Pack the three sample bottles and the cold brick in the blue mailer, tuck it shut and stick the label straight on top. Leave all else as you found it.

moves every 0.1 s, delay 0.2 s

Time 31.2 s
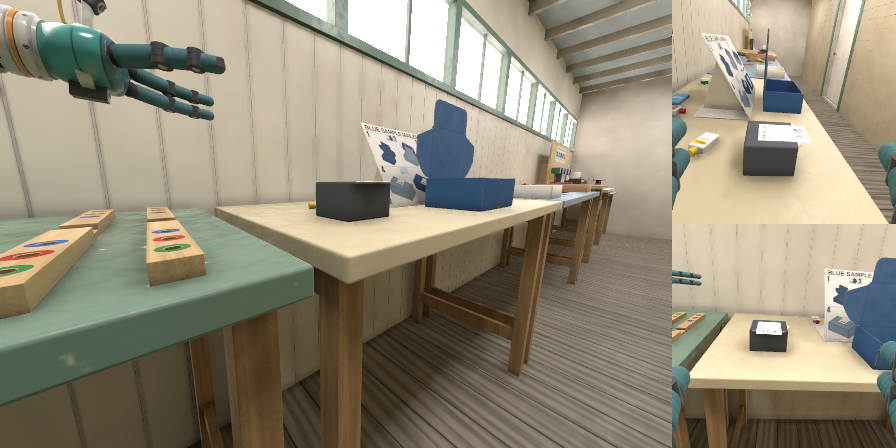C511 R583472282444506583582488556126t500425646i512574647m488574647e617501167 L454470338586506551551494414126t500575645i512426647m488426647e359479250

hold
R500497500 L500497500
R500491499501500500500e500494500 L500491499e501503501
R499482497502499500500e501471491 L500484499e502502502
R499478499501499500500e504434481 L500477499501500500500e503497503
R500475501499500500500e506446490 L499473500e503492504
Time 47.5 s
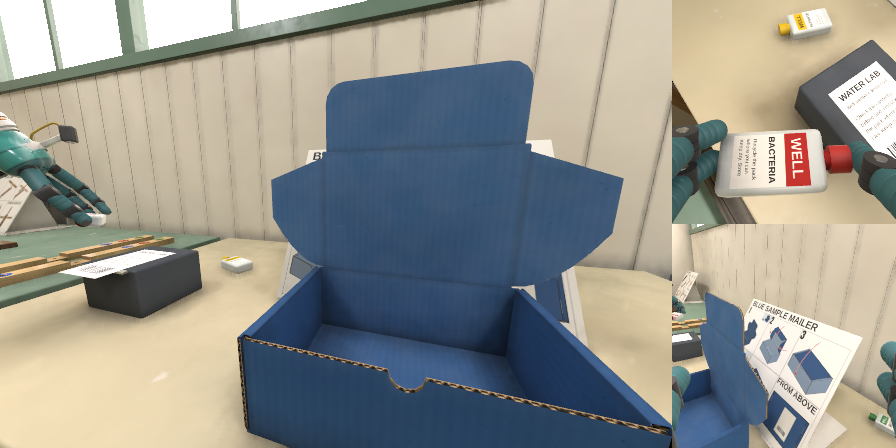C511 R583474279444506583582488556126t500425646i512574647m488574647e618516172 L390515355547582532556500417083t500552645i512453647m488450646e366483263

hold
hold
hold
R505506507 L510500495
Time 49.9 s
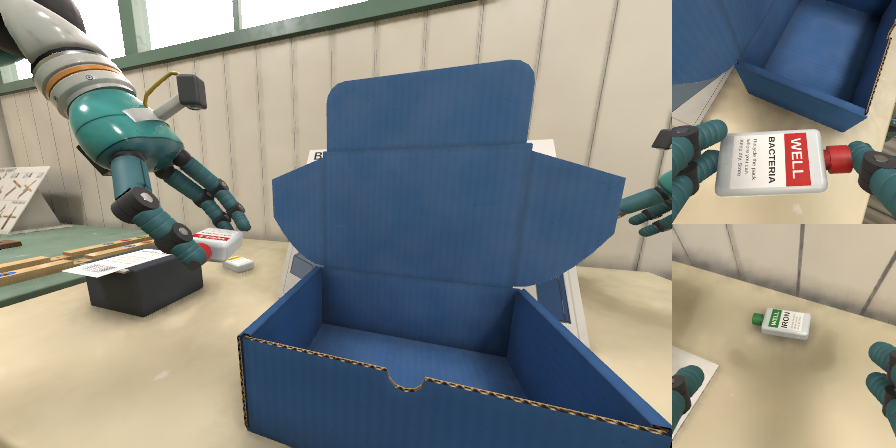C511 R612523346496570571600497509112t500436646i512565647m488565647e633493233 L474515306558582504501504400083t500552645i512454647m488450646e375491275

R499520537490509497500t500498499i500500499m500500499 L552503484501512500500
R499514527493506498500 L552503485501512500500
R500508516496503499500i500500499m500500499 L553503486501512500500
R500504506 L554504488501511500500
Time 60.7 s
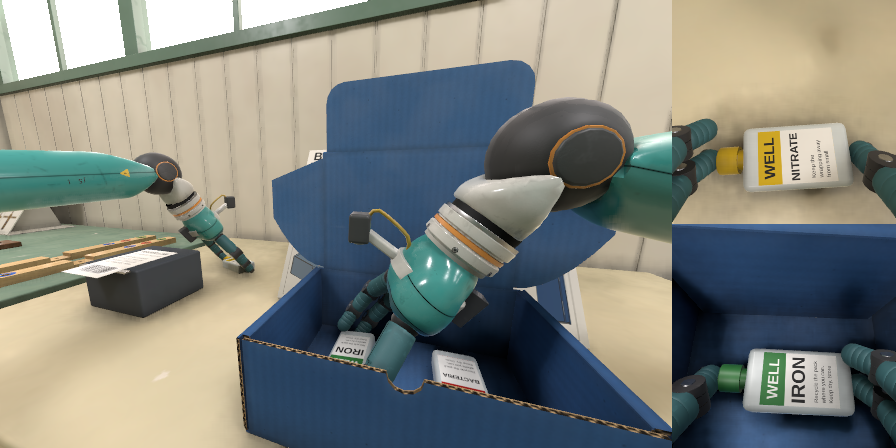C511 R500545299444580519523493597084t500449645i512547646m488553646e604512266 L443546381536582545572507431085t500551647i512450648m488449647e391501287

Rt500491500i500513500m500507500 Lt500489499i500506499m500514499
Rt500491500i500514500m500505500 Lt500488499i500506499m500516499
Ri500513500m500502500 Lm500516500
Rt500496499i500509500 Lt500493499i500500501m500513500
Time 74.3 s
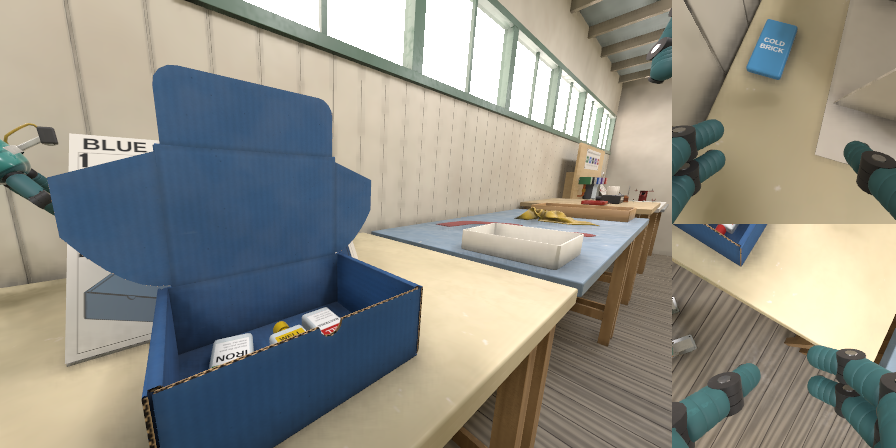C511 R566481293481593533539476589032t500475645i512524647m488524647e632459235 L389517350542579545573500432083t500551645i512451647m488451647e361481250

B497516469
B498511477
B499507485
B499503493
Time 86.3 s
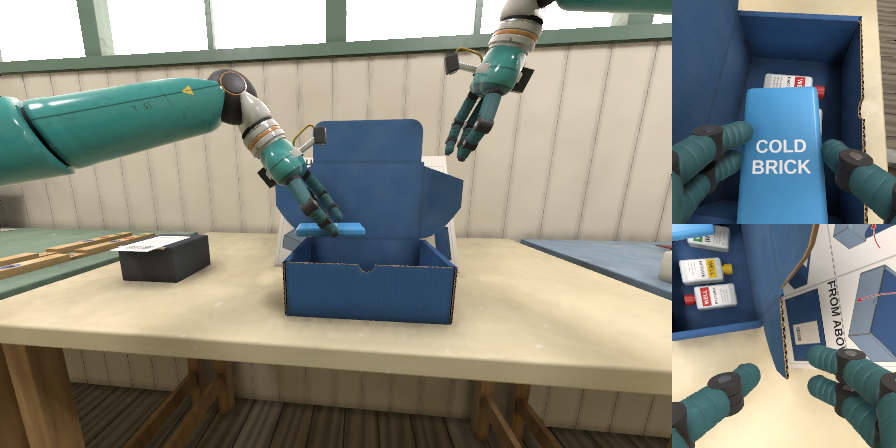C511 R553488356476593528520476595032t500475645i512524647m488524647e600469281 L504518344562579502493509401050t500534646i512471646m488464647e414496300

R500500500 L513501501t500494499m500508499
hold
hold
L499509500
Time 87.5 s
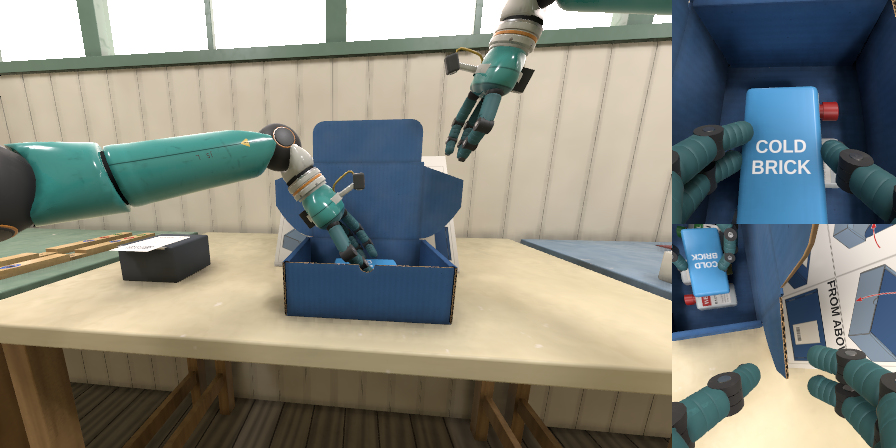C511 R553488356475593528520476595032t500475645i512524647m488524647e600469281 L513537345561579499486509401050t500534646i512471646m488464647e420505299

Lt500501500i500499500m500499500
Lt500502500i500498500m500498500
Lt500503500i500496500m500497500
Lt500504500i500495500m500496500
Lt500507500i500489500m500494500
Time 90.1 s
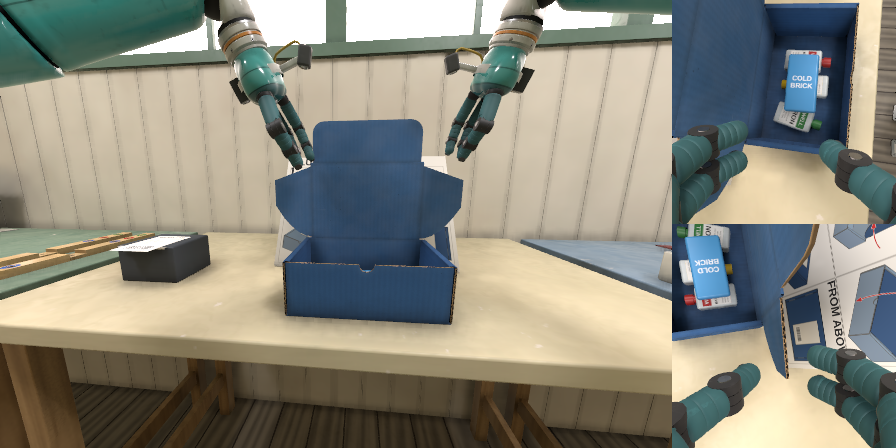C511 R553488356475593528520476595032t500475645i512524647m488524647e600469281 L482489348541590516496520402046t500532646i512469647m488468646e406473301

L489498535503497506500t500495500i500505500m500505500
L495500526503498504500t500499500i500501500m500501500
L499501514t500495498i500504499m500504499
Lt500499500i500502500m500502500
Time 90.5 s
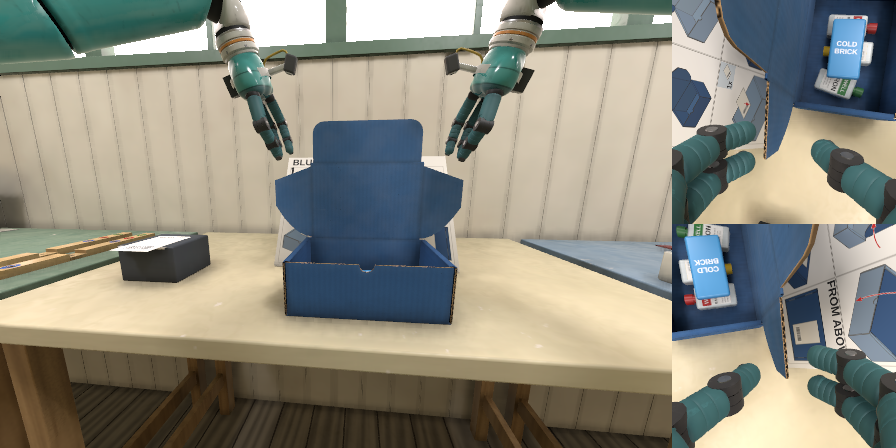C511 R553488356475593528520476595032t500475645i512524647m488524647e600469281 L474487364532592521499523403035t500526645i512474647m488474646e412468303

Lt500496499i500503499
Lt500494499i500504499m500504499
R500501501i500499500 L501502500t500500501i500501500m500502500
R497506503t500504499i500497499m500497499 L504508501t500499500i500501500
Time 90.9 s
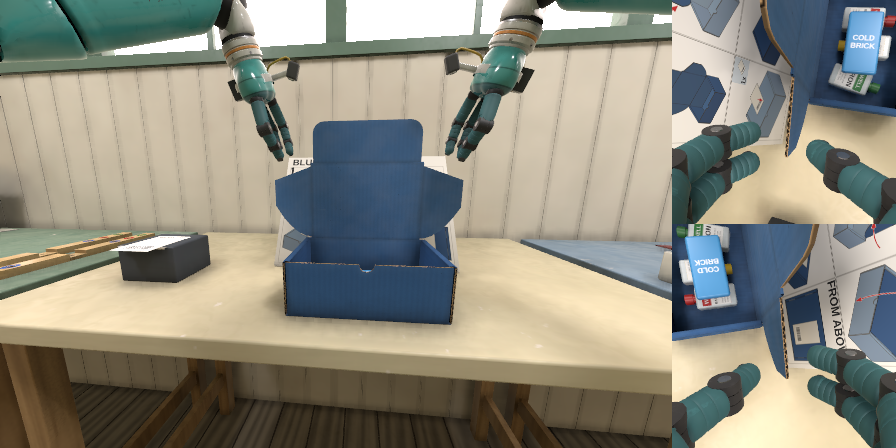C511 R553488356475593528520476595032t500475645i512524647m488524647e600469281 L474487366531592523499524403030t500523645i512477646m488476646e413467303

R494512505t500503500i500497500m500497500 L507514501t500501501i500501501m500501501
R493515505500499500500t500504499i500497499m500497499 L507515501t500498499i500501500m500501500
R494513504t500509497i500493498m500493498 L505514501t500492498i500505499m500505499
R496512502t500501500i500499500m500499500 L504512500t500499500i500501500m500501500
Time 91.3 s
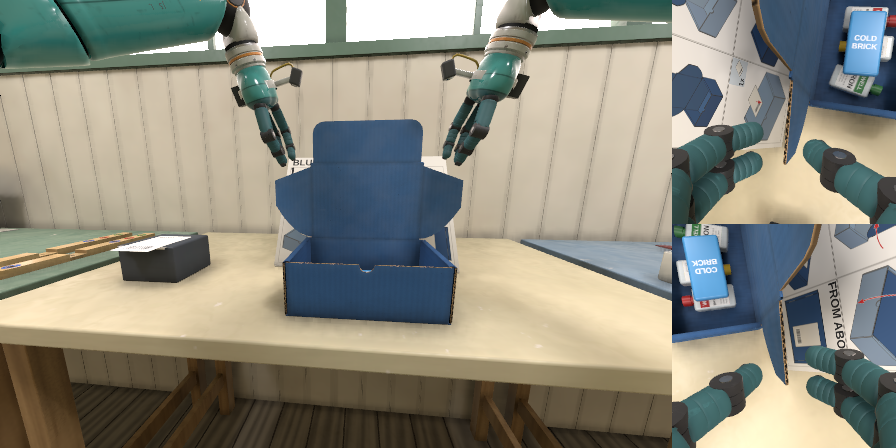C511 R551491357475593528519476595027t500478645i512522646m488522646e599471282 L476491367531592523499524403027t500522645i512478646m488478646e413470303

R496512501t500506498i500496499m500496499 L504512500t500495499i500505499m500505499
R496511501t500499502i500500501m500500501 L504512500t500501502i500501501m500501501
R497510501t500501501i500497501m500498501 L503511500t500499501i500503501m500503501
R499507501t500500502m500498501 L502506500i500500501m500500501
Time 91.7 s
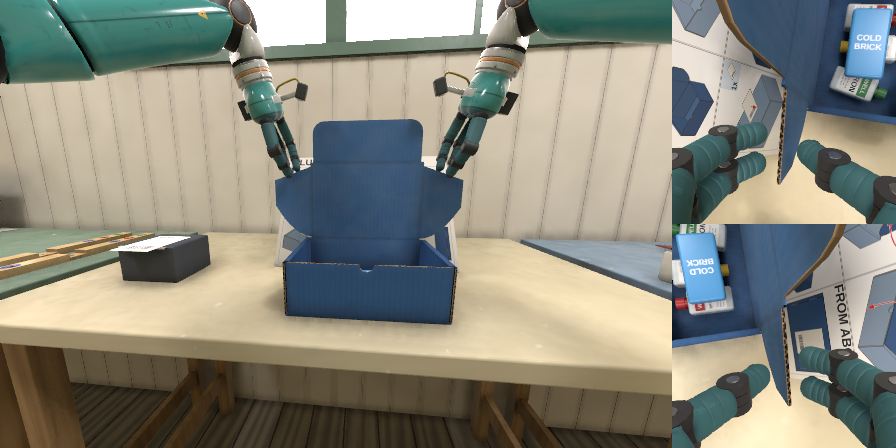C511 R549497358475593528519476595019t500483644i512518645m488518645e599473282 L478496367531592523499524403019t500517644i512481646m488481646e413473304

Rt500503500i500498500m500498500 Lt500489496i500508497m500509497
R500500500t500512496i500491497m500491497 Lt500499500i500502500m500502500
Rt500502499i500498499m500498499 Lt500496499i500504499m500505499
Rt500508497i500492498m500493498 Lt500502502i500500501m500500501
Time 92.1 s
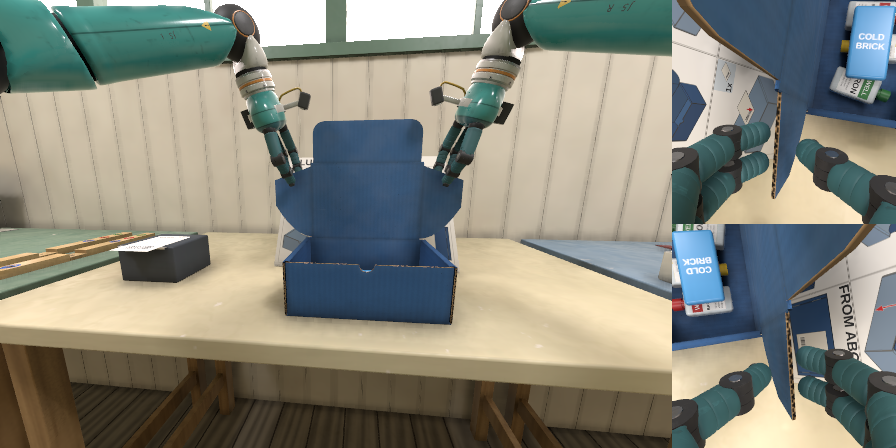C511 R549499358475593528519476595015t500484645i512516646m488516646e599474282 L479498367531592523499524403011t500513644i512485645m488485646e413474303

Rt500499503i500499502m500499502 Lt500498502i500503501m500503501
Lt500498501m500503501
Rt500500503i500499502m500499502 Lt500496501i500504501m500504501
Rt500503501i500496501m500496501 Lt500495500i500505500m500505500
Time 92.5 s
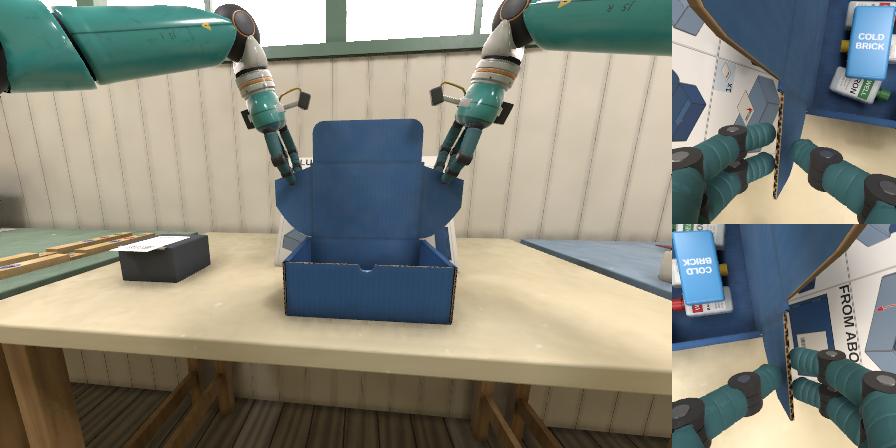C511 R549499358475593528519476595004t500490644i512510646m488511645e599474282 L479498367531592523499524403009t500513645i512487646m488487646e413474303

Rt500505500i500495500m500495500 Lt500495500i500505500m500506500
Rt500505500i500494500m500495500 Lt500495500i500506500m500506500
Rt500506497i500495498m500495498 Lt500494497i500504498m500505498
Rt500516491i500488494m500488494 Lt500484491i500511494m500512493
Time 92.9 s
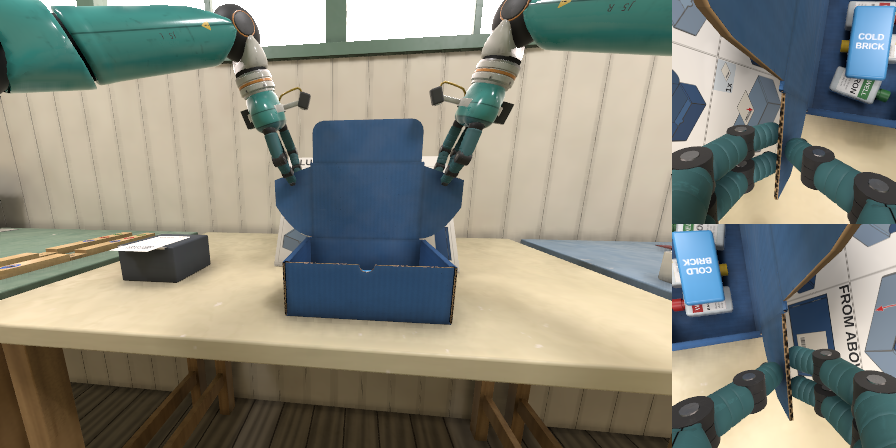C511 R549499358475593528519476595001t500491646i512509647m488509647e599474282 L479498367531592523499524403001t500509646i512491647m488491648e413474303

Rt500524485i500481489m500481490 Lt500476485i500518490m500520489
Rt500526483i500479488m500480489 Lt500474483i500520489m500521488
Rm500479489 Lt500475485m500521489
Rt500525485i500479489
hold
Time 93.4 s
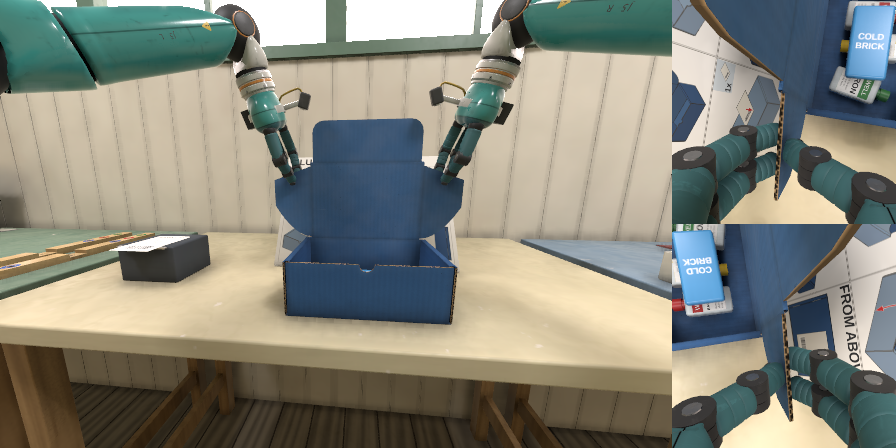C511 R549499358475593528519476595000t500494645i512507647m488508646e599474282 L479499367531592523499524403000t500506645i512493646m488492647e413474303

hold
R499499498500506500500 L500499498499495501500
R499499496499511500500 L500499496498489501500
R499500494498514500500 L501500495498485500500
R498500494497516500500 L501500494498484500500
R497499494497517500500 L501500494498484500500
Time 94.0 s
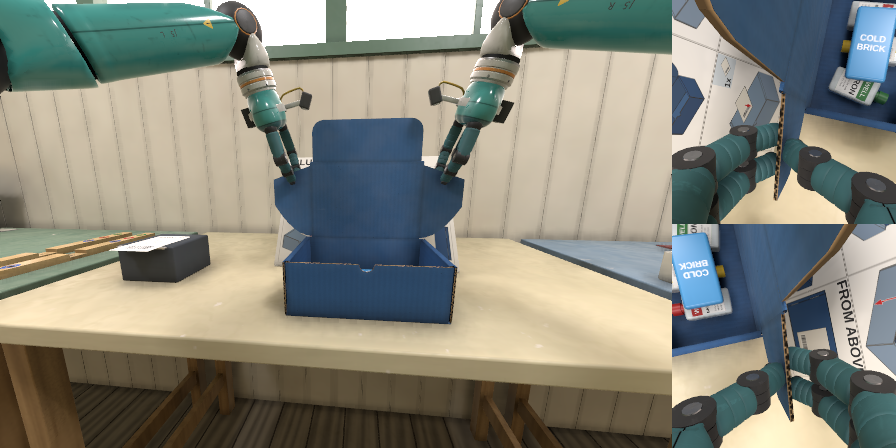C511 R549499357478593530529477593000t500494645i512507647m488508646e599474282 L479498366527593524509522403000t500506645i512493646m488492647e413473303

R496499494498517500500 L502499494498483500500
R496500495498517501500 L503500494498483500500
R496500495498517501500 L504500493498483500500i500518491m500523488
R495500494498517501500 L504500493498483499500
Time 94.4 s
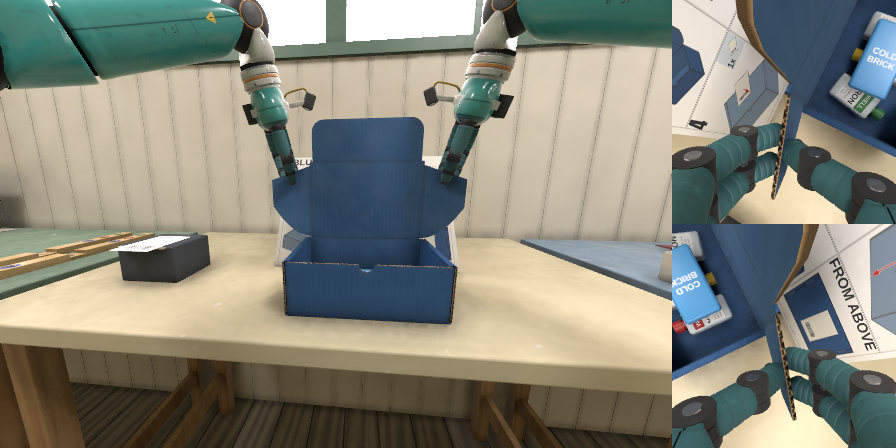C511 R548499355486594531551480583000t500494645i512506646m488509647e598473282 L479499363521594527533519408000t500506645i512493646m488491647e414473304

R494500494498517501500 L504500493498484499500e506503502
R494500494498517502500 L505500494498484499500
R494500495499517502500 L506500494499483498500
R493500495500516502500 L506500493499483498500
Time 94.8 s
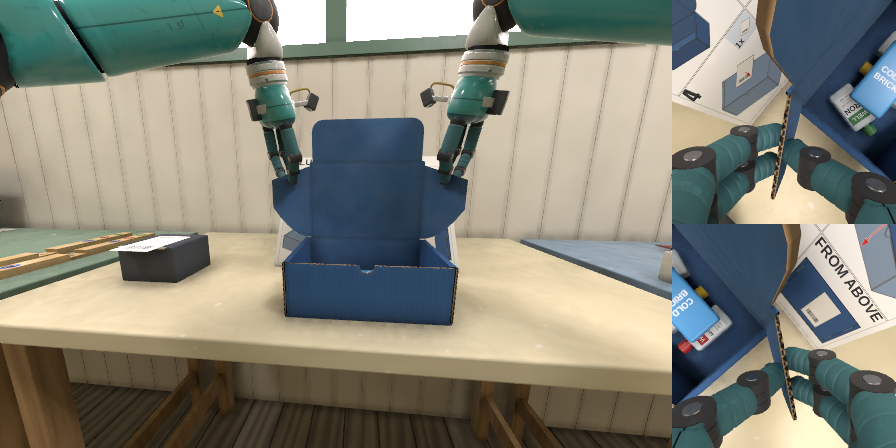C511 R546499353493595531571483568000t500494645i512506646m488509647e597473283 L480499361514595529555516418000t500506645i512493646m488491647e416473304

R493500494500516502500 L506500493499484498500
R493500494500517503500 L506500493500484498500e503496501
R492501495500517503500 L506501493500484497500e500492500
R492501495501516503500e498494501 L506501493500484496500
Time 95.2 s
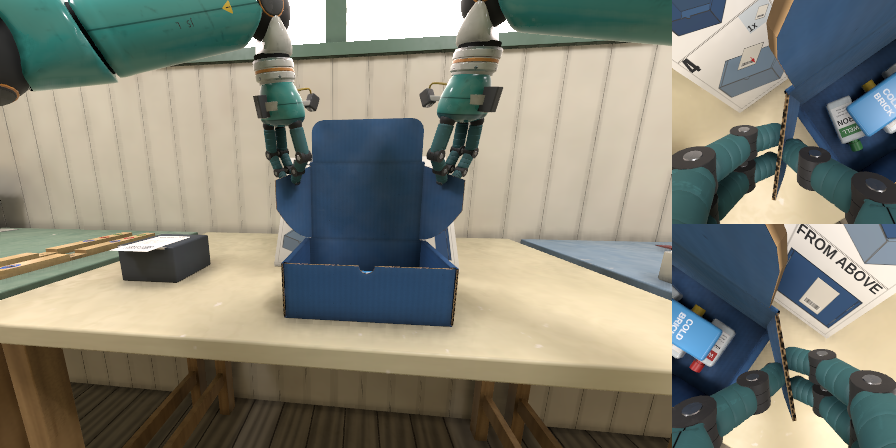C511 R544499350498595532587486548000t500494645i512506646m488509647e596473284 L482499358509595530574514434000t500506645i512493646m488491647e417473305

R492501495502516503500e500494500 L507501493501484496500
R492502495502516504500e499498501 L507502493502484496500
R492502494502516504500e499497501 L507502493502484496500e501497500
R492502495503517504500e501494499 L507503493502484495500e499492500
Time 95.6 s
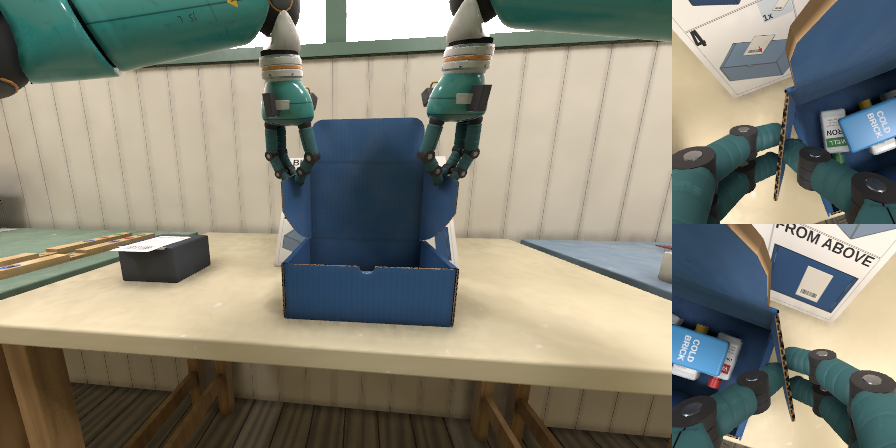C511 R542500348502594534596489524000t500494645i512506646m488508646e595472284 L484499355506594533589510455000t500506645i512493646m488492646e418472305

R492503495504516505500e501497499 L507503494503484495500
R492504494505516505500 L507504493503484494500
R492504495505516505500 L507505493504484494500
R493504495505514505500 L506505493504486494500
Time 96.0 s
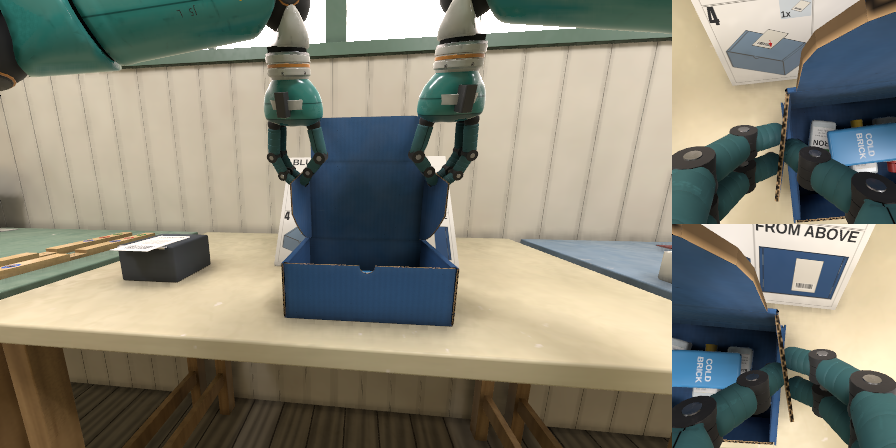C511 R539501346505592538600495499000t500493645i512506646m488508646e595471284 L486500353503592538598505479000t500506645i512493646m488492646e418471305

R494505495506511505500 L505506493504489495500
R496508492509506502500 L503508491508494496500
R498511488512502499500 L501512487512499498500
R499515485515499498500 L499517484515502499500
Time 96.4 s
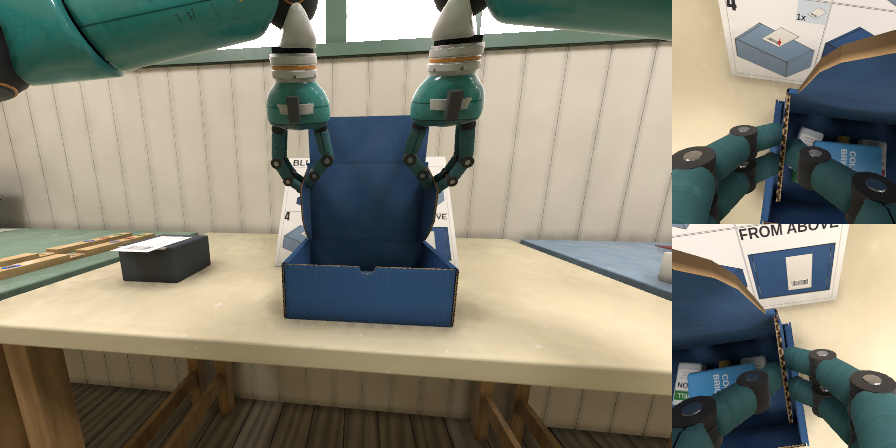C511 R536502343507589545598502480000t500493645i512506646m488508646e596473284 L488501350503589545600498499000t500506645i512493646m488492646e417473304

R499519485517498497500 L499520483517502499500
R499521485518498497500 L499523484518502500500
R499522486518498497500 L498524486518502500500
R498523488518498497500 L499524487517502499500
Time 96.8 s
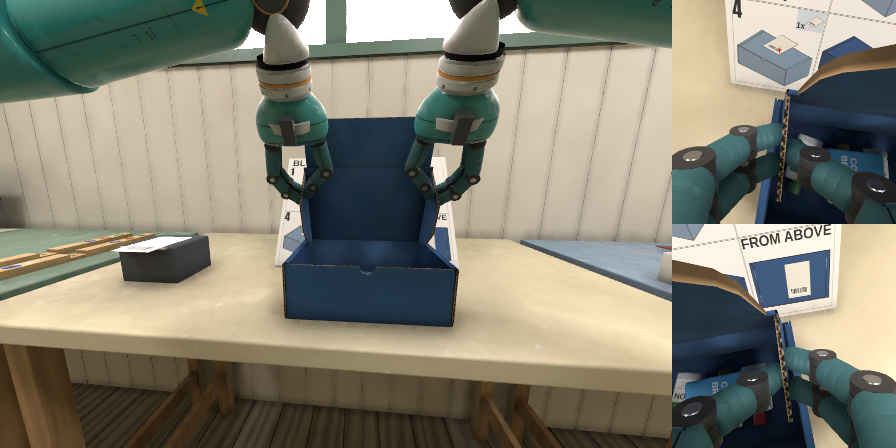C511 R536508337510576565598503481000t500493645i512506646m488508646e602479280 L487507343505575566600496497000t500506645i512493646m488492646e410479302

R498523489517499497500 L499525488517502500500
R498521491514499497500 L500523491515502500500
R497517494512498497500t500522487i500482491m500481490e498493503 L500520494512502500500t500478487i500517492m500520490e500498501
R498510497507498498500t500511495i500492497m500491496e498476506 L500512497t500490495i500508497m500509496e502481504
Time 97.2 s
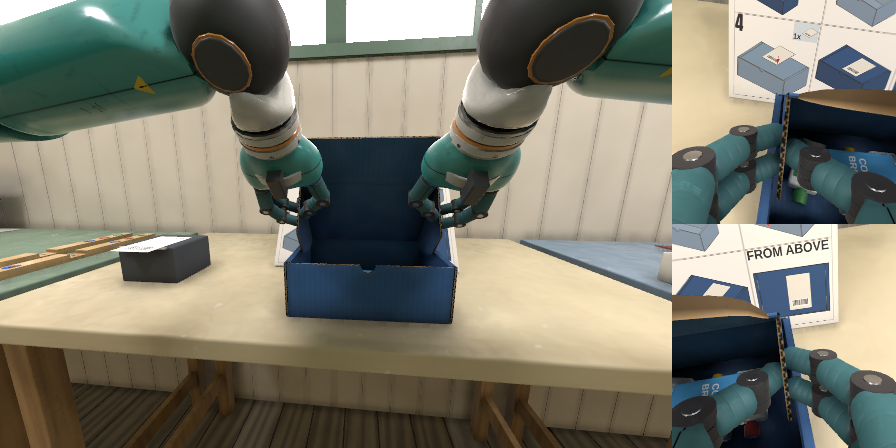C511 R535516332511556582598504483000t500493645i512506646m488508646e604488277 L486515338507555583600496494000t500506645i512493645m488492646e408488300

R500500500500498499500t500499500i500499500m500501500e500480503 L500503501499501502500t500501500i500501500m500499500e501483503
R500496502495499499500t500498500i500501500m500502500e501488501 L500499502496501502500t500502500i500499500m500498500e499489501
R500495503494499498500t500500499i500499500m500499500 L500497503495502502500t500500499i500501500m500500499
R500494504495499498500t500500499i500500499m500500499 L500496504494502503500t500501500i500500499m500500499
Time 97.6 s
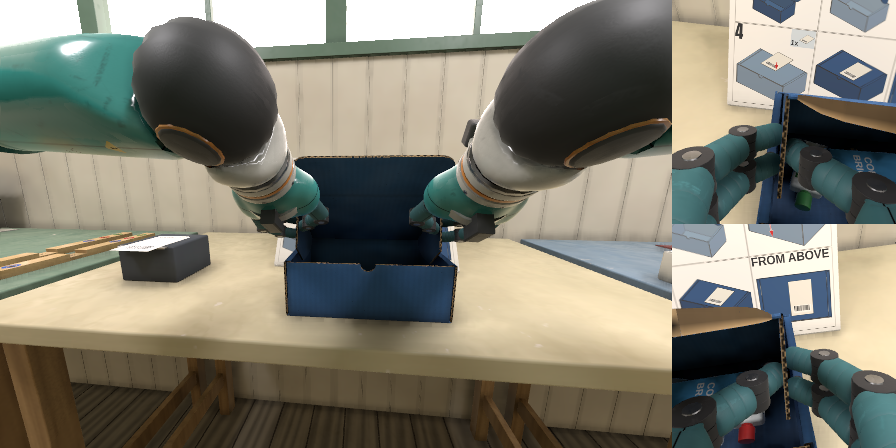C511 R535519330511549586599503485000t500492645i512508647m488509647e604480278 L486518337508549587600497493000t500508645i512492646m488491647e408481301

R500494503495499499500t500499499i500500499m500500499 L500495503495501503500t500501500i500499500m500499500
R501494503495498499500t500488500i500509499m500510499 L500495503495501502500t500511500i500490500m500491500
R501495503495498499500i500511499m500512499 L500495503496501501500t500511500i500488500m500489500
R500497502t500491501i500511500m500512500 L500496502497501501500i500490500m500491500
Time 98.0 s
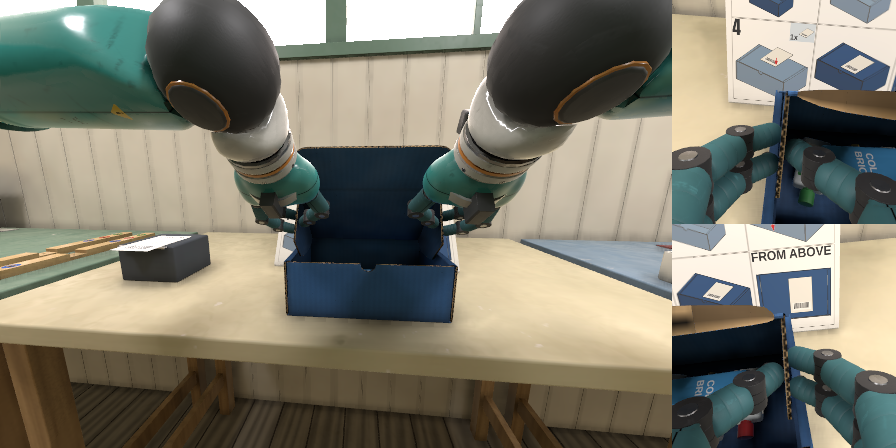C511 R536516331511555582599500486003t500491644i512510647m488511646e604476278 L486516338508555583600500491003t500509645i512490646m488489646e407478301

Ri500505501m500503501 Li500497500m500497500
Ri500500501m500499501
Rm500496500
Rt500499500i500499500m500498500 Lt500503500i500498500m500499500
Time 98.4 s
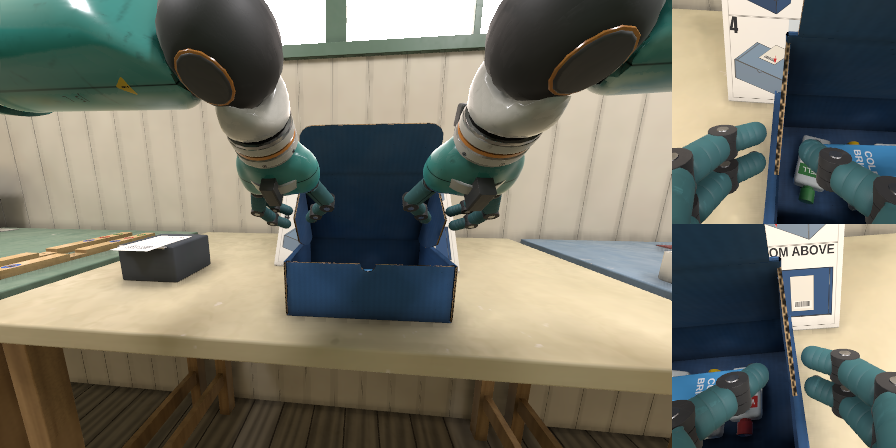C511 R536515332510558581599499488024t500480645i512521647m488522647e604475278 L486514338508558581599501490022t500519645i512480646m488480646e407476301

R501494495499497499500 L499497499501504501500
R502486489498493498500t500498500i500501500m500501500 L497492497501510503500m500498500
R503477486497489497500i500502500m500502500 L496489496501513504500t500504500i500496500m500496500
R505471486496486496500 L496488497502514503500t500503500i500497500m500497500
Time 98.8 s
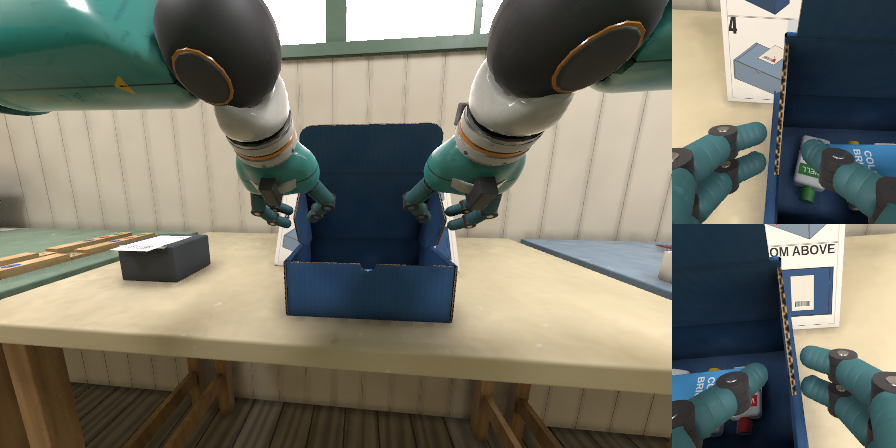C511 R536513330508559580600498491023t500480645i512519647m488519647e607473276 L486513338511558581599502485025t500522645i512479646m488480646e404474300

R507468489496484495500t500498500i500503500m500503500 L496489498502515503500t500505500i500495500m500495500
R508468492495483495500i500501500m500501500 L496489499501515504500t500502500i500497500m500497500
R507466494495483495500t500497500i500503500m500503500e520472471 L496489500501515504500t500505500i500495500m500494500
R505465496496483496500t500498500i500501500m500501500e516473473 L495489500501515503500t500502500i500498500m500497500
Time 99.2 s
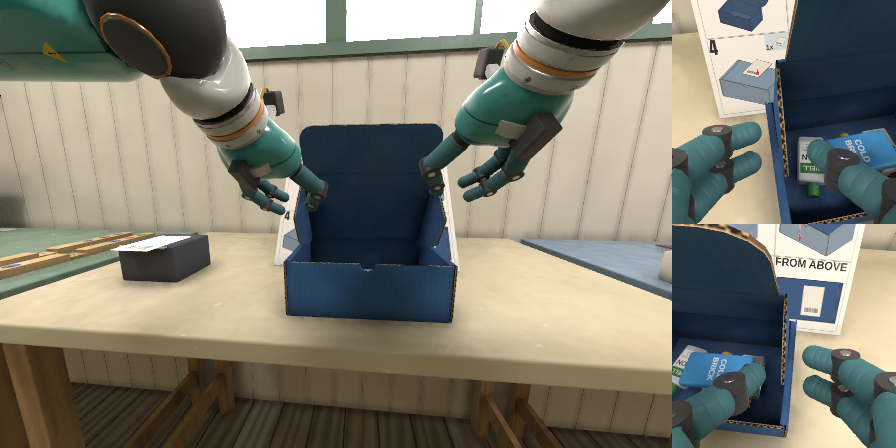C511 R538501325495563577599492513027t500478646i512522647m488521647e616461266 L484508337525557578593508465033t500526645i512475646m488476646e394469294

R503466499496483496500t500497500i500504500m500504500 L494489501501515503500t500506500i500494500m500494500
R501465501495483495500t500499500i500501500m500501500 L494489501501515504500t500502500i500498500m500498500
R497466504495484495500t500496500i500504500m500504500 L494489502502515504500t500507500i500493500m500494500
R493467507496483496500t500499500i500501500m500501500 L493490502502515503500t500502500i500498500m500498500
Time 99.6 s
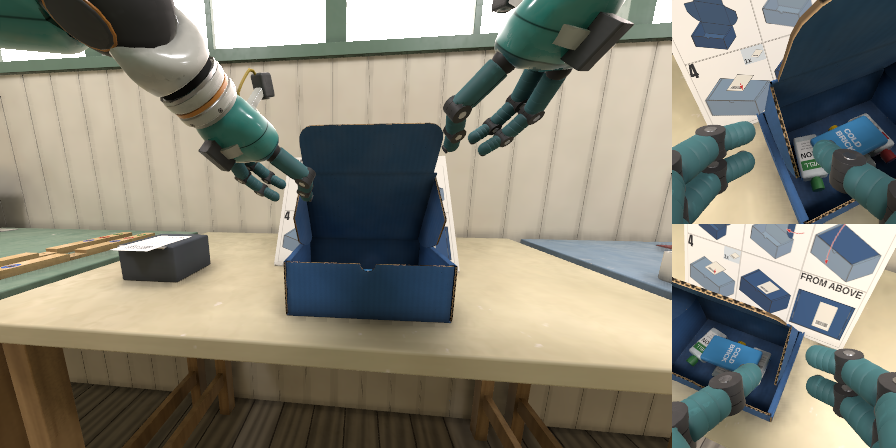C511 R539486324481569570592487538032t500475646i512524647m488524647e621452256 L482503337539557572582514445042t500530645i512471646m488471647e384463286

R488470510496483496500t500496500i500504500m500504500 L492491503501515503500t500507500i500493500m500493500
R484474513496483495500t500499500i500501500m500501500 L491492504501515503500t500502500i500498500m500498500
R479480516496483495500t500496500i500504500m500504500 L490494505501515503500t500507500i500493500m500492500
R476486518496483495500t500499500i500501500m500501500 L489496506501515504500t500502500i500498500m500498500
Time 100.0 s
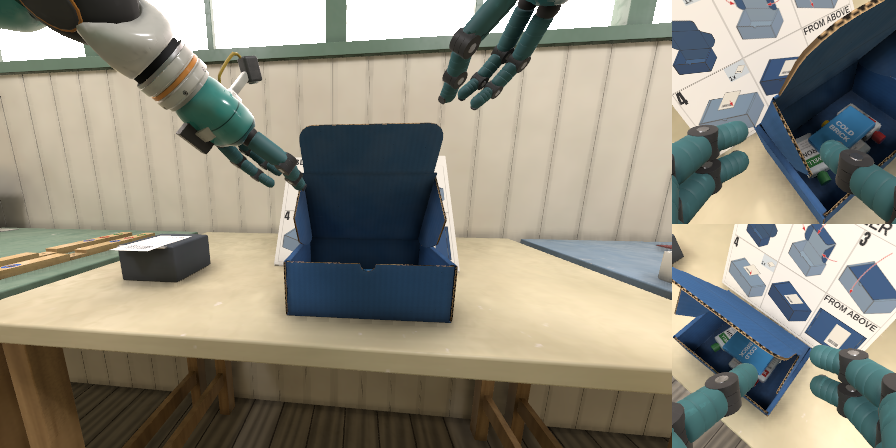C511 R535472327469575559578485560037t500472646i512527647m488527647e617448260 L480499338552557564567519428052t500535645i512466646m488466647e377458278

R474491520496484495500t500496500i500504500m500504500 L490500507502515504500t500507500i500492500m500492500
R473495521496484496500t500499500i500501500m500501500e469496526 L491503508502515504500t500502500i500498500m500498500e497493493
R473500521496483496500t500496500i500504500m500504500 L492506508501515504500t500508500i500492500m500492500
R473502521496483495500t500499500i500501500m500501500 L495508508502515503500t500502500i500498500m500499500
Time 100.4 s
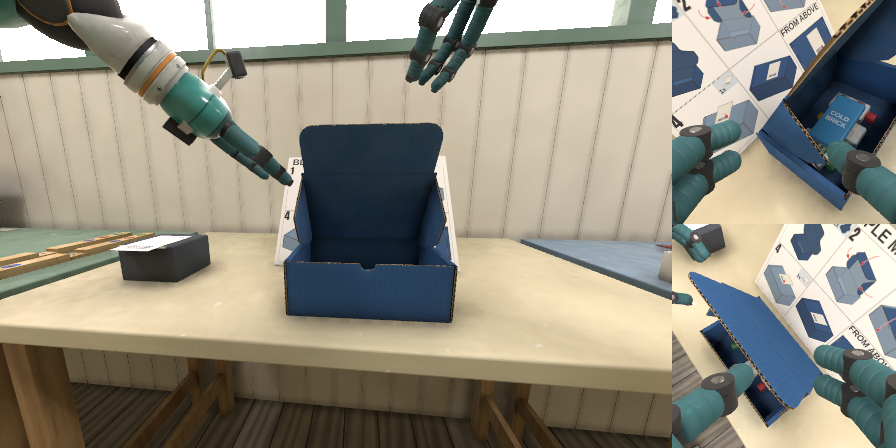C511 R525467335462581545559484579043t500469646i512529647m488529647e605446272 L476498340561559552548524416062t500540645i512461646m488461647e374455273

R475507522496484495500t500496500i500505500m500505500 L497511507502515503500t500508500i500492500m500492500
R475509523496484495500t500499500i500501500m500501500 L499511507502515504500t500501500i500499500m500499500
R478513523496484496500t500495500i500505500m500505500 L501510506501515504500t500508500i500492500m500492500
R480516523497484496500t500499500i500501500m500501500 L503510505501515504500t500501500i500499500m500499500
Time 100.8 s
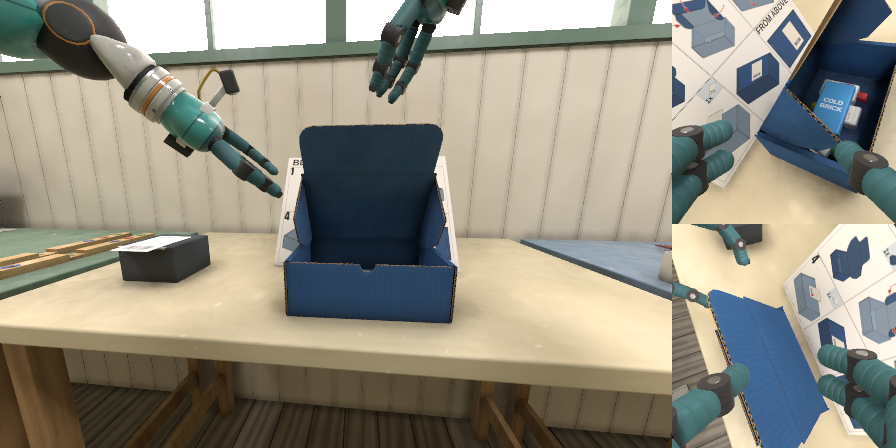C511 R513468344458586529536487592049t500467646i512532647m488532647e588447283 L474502343569561540528529408073t500546645i512455646m488456647e375457275

R485519519497486496500t500496500i500504500m500504500 L506510504502515504500t500508500i500492500m500492500
R489519512498488497500 L507510504502515504500t500501500i500499500m500499500
R495514506499493498500 L509509503502515503500t500508500i500492500m500492500
R499506502 L511508503502515503500t500501500i500499500m500499500
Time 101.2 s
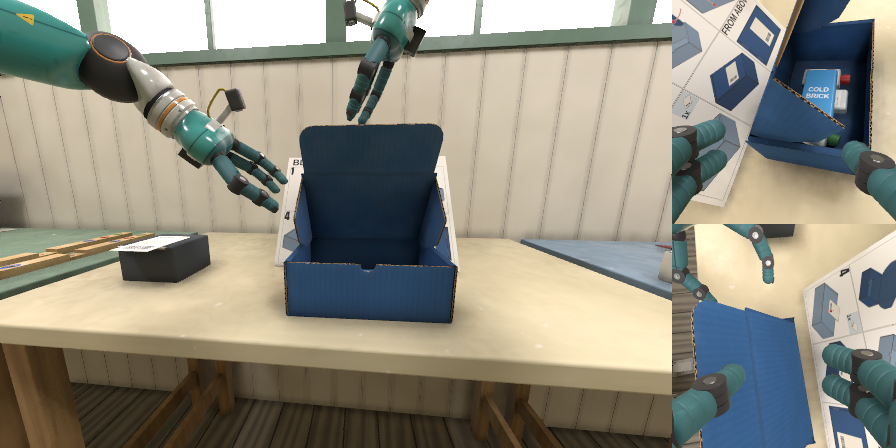C511 R505475352458590514514491599054t500464646i512535647m488535647e573450290 L476506345572564525505532405084t500551645i512450647m488451647e379463280

L514510503501511503500t500506500i500494500m500494500
L518513504501506502500i500496500
L519515504501503501500e514505513
L517515503
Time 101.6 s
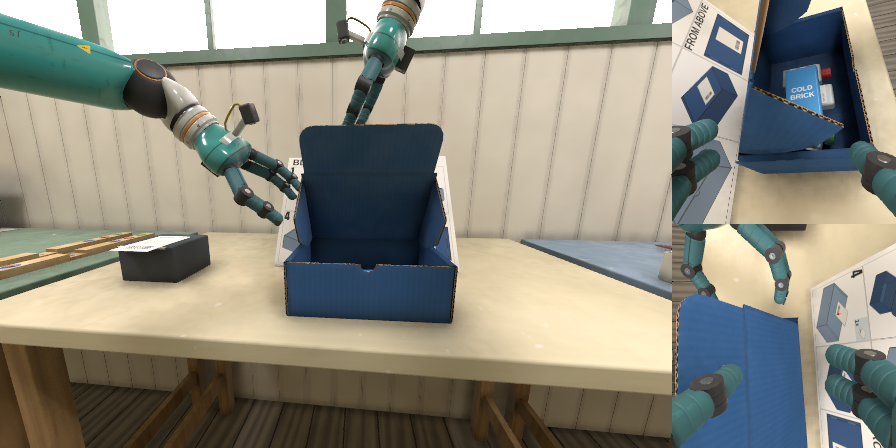C511 R504478353459590512509491599057t500462646i512537647m488536647e572451290 L481511346573567513486533407092t500555645i512446647m488446647e385468287

L512509502
hold
L501500500
Lt500496500i500501500m500501500
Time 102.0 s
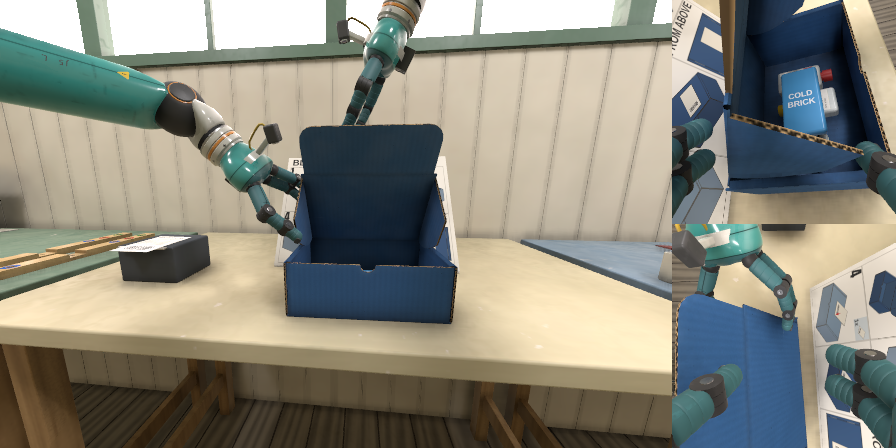C511 R505478353459590512510491599057t500462646i512537647m488536647e572451290 L487516347573567512484534407097t500558645i512443647m488444647e389469290

Lt500487500i500510500m500509500
Lt500487500i500512500m500511500
Li500512500m500511500
Lt500503500i500499500m500499500
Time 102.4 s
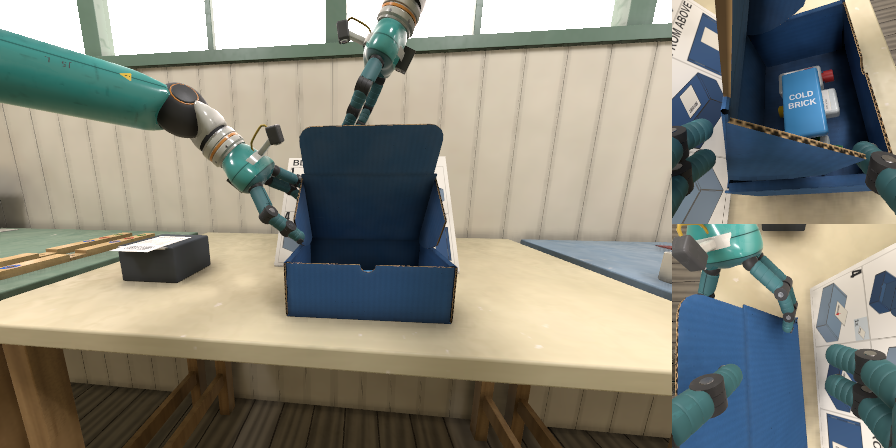C511 R504478353459590512510491599057t500462646i512537647m488536647e572451290 L488516347573567512484534407086t500551645i512448647m488448647e389469290

Lt500500501i500501500m500501500
Lt500495500i500502500m500504500
Lt500491500i500506500m500507500
Lt500492500i500507500m500508500
